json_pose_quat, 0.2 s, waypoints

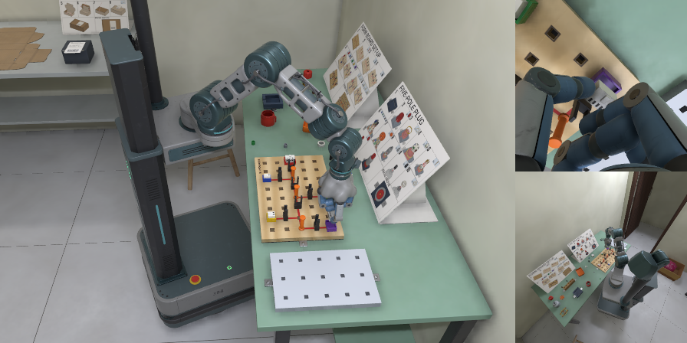R 294 -524 78, 0 1 -100, -33 -94 -1, 25, tips 0 -22 157, -15 0 129, 0 23 158, 23 0 97. Base. Camera -279 -1260 1042, 30 68 -66, 92 -40 1
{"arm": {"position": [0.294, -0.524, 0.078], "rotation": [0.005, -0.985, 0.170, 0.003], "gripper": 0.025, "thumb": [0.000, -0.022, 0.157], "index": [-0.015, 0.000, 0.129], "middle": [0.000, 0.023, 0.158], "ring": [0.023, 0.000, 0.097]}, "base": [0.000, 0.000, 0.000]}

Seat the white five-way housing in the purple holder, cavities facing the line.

{"arm": {"position": [0.292, -0.529, 0.060], "rotation": [0.000, -0.985, 0.171, 0.002], "gripper": 0.011, "thumb": [0.000, -0.018, 0.155], "index": [-0.017, 0.000, 0.127], "middle": [0.000, 0.017, 0.156], "ring": [0.023, 0.000, 0.099]}}
